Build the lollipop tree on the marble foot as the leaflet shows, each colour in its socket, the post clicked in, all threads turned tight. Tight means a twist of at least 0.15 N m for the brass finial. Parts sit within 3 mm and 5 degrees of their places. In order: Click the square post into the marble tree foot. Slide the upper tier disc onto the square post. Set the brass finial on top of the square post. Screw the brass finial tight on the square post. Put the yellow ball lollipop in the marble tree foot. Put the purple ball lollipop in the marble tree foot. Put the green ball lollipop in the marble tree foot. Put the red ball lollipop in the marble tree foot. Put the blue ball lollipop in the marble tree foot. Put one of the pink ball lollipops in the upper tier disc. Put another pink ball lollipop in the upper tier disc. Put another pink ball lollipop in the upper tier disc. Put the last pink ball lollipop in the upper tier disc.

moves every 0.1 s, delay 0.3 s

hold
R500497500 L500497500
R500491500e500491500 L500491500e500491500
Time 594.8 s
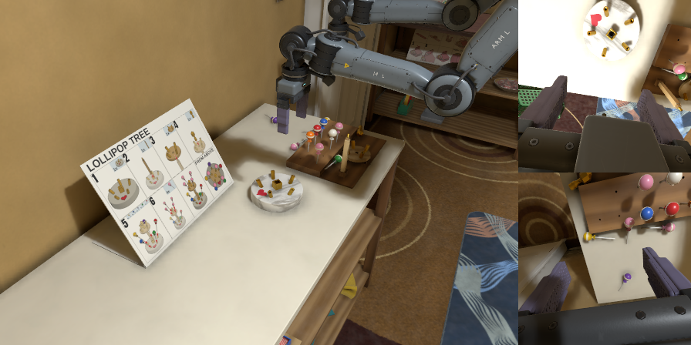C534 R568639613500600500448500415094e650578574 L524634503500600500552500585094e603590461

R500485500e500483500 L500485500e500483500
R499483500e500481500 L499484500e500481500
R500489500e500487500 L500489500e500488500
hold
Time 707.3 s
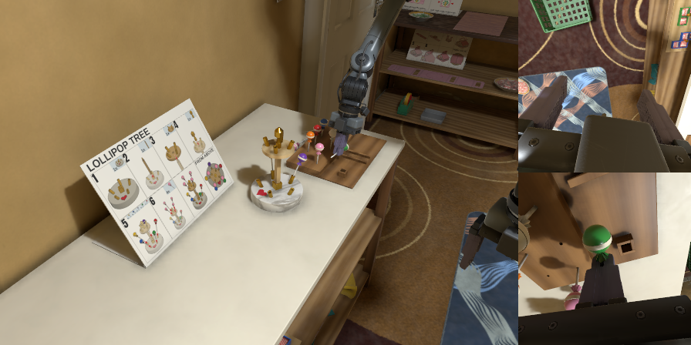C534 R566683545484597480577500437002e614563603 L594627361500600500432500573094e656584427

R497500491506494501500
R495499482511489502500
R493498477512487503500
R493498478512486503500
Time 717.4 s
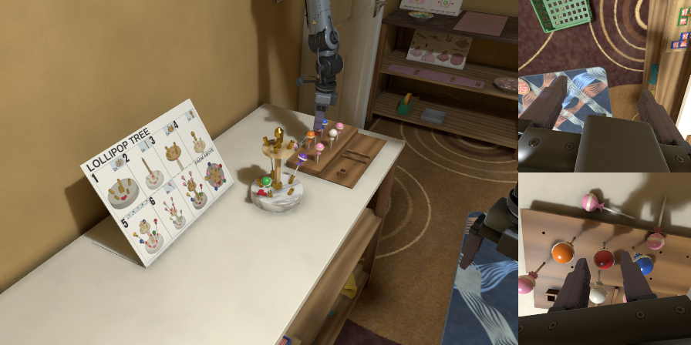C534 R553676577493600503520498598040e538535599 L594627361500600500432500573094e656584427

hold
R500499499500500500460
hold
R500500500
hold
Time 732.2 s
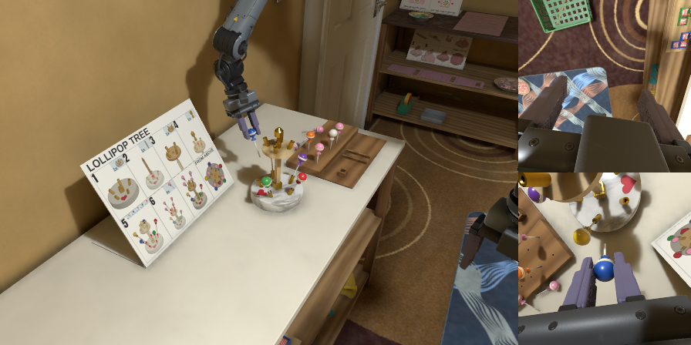C534 R497662534532593484416520450026e517535563 L594627361500600500432500573094e656584427

R494500477497482500500
R495500478497482500500
R496503478497483500500
R500512480497485499500
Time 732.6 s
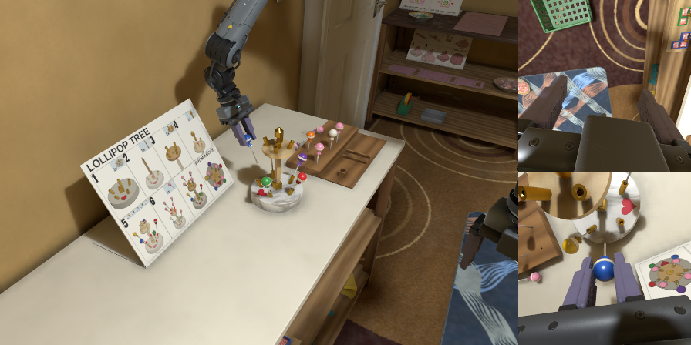C534 R493662525537592489433518428026e516537549 L594627361500600500432500573094e656584427

R504518484498487499500
R505514490499493500500
R501505497500498501500
hold
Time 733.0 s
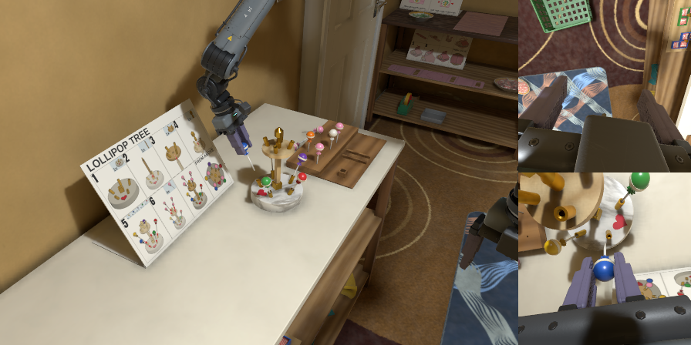C534 R492664515540592494453515413026e518542535 L594627361500600500432500573094e656584427

hold
hold
R501502500
R502504500499500499500
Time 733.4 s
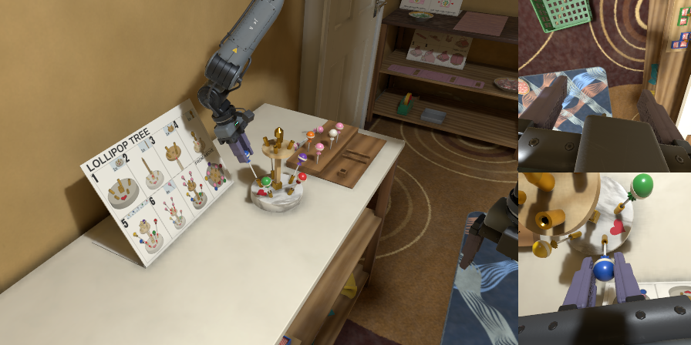C534 R493668513540592496459514410026e521546531 L594627361500600500432500573094e656584427

R503505500
R502505500
R502504499
R502504500
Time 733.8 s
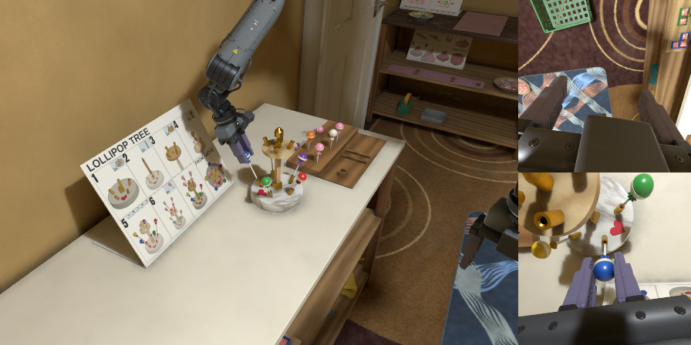C534 R493669513540591496459514410026e521547530 L594627361500600500432500573094e656584427

R502505500
R503505500
R502505500
R502504500
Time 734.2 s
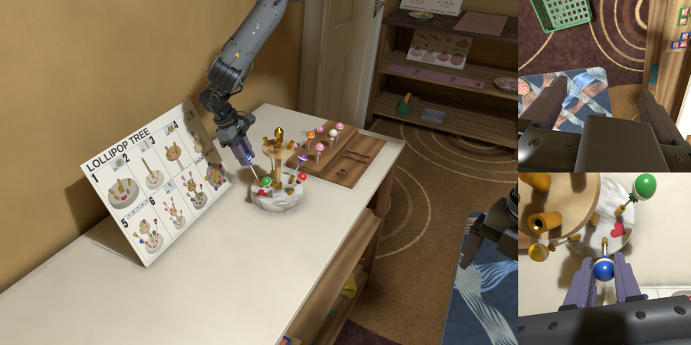C534 R494670513541591496460514410026e522549530 L594627361500600500432500573094e656584427

R502505499
R502505500
R503505500
R502504500
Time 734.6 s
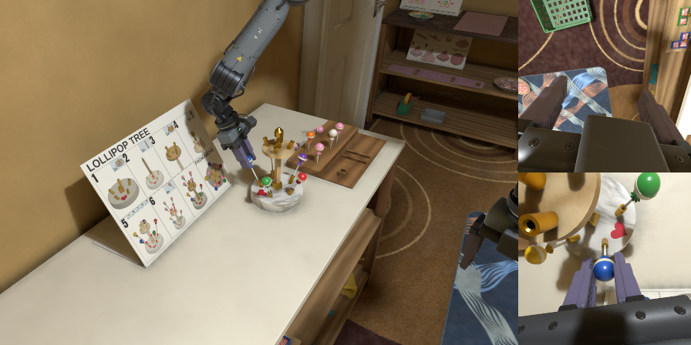C534 R495673513541591495459513410026e524551529 L594627361500600500432500573094e656584427

hold
hold
hold
R500500500500500500514
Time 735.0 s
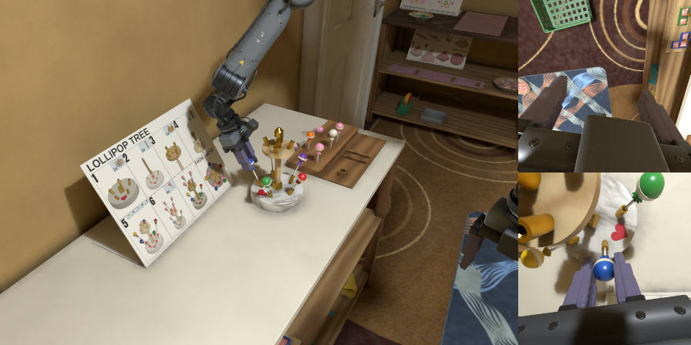C534 R496675513541591495459513410026e526554529 L594627361500600500432500573094e656584427

hold
hold
hold
hold
hold
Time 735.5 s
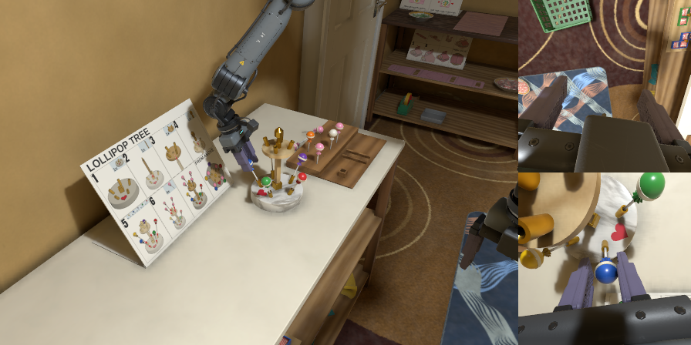C534 R496675512541591495459513410039e526554529 L594627361500600500432500573094e656584427

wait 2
R492481503501502500473
R487464508502504500500
R492472516504509501500
R508493523506515501500
R517505525507517500500
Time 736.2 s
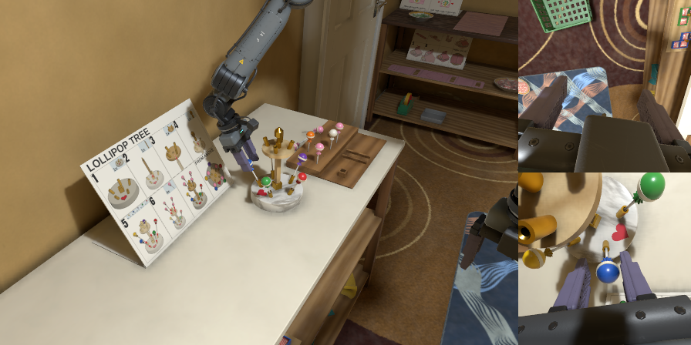C534 R496672513541591496459514410040e523550530 L595627361500600500432500573094e656584427

R515506525508517500500
R514506525508517501500
R515507525507517501500
R515507526507517501500
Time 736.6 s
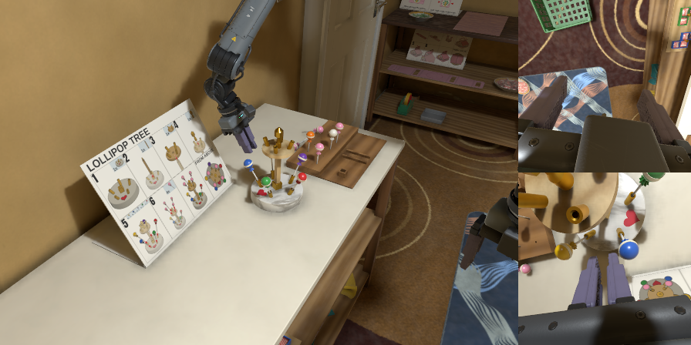C534 R497666522539592495442521421013e517540542 L595627361500600500432500573094e656584427

R515507526507516501500
R515506526507516501500
R515506525507517501500
R515507525508517501500
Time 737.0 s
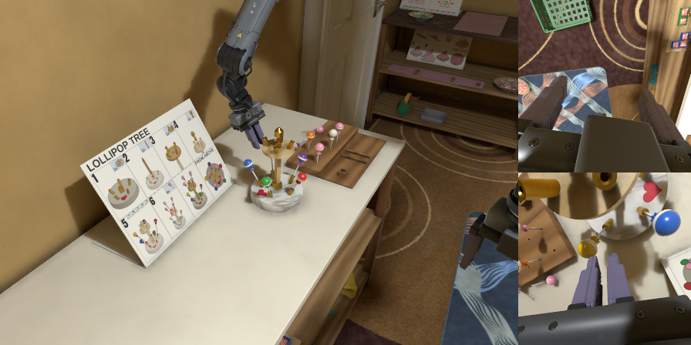C534 R503669533536593496423528442013e517539553 L594627361500600500432500573094e656584427

R515507526508517501500
R516507525507517501500
R515507526507517501500
R515507525507516501500
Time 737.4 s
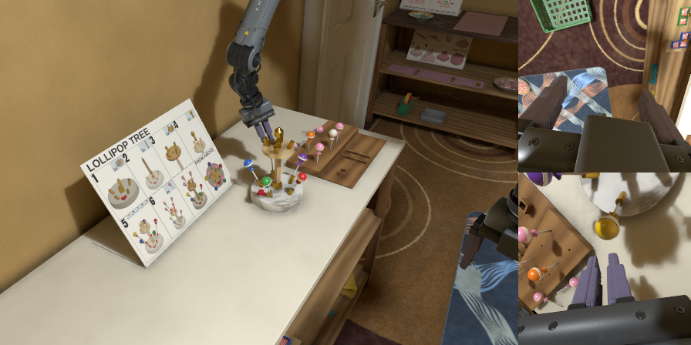C534 R510672544534594498411532467013e519539563 L594627361500600500432500573094e656584427

R515506526507516500500
R515506526507517500500
R515506525507517501500
R516507525507517501500
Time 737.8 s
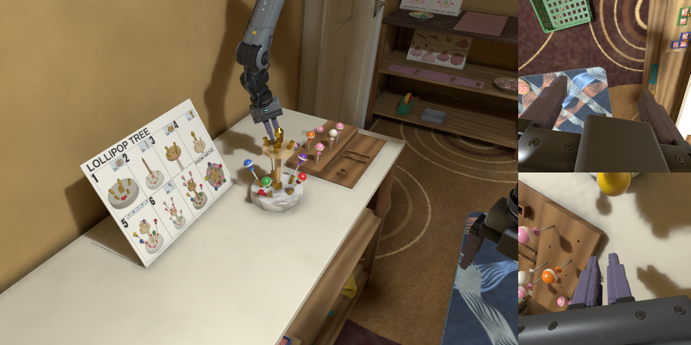C534 R517675555533595500406533495013e522540571 L594627361500600500432500573094e656584427

R516507526507517501500
R515507526508516501500
R515506526508516501500
R515507525507517501500
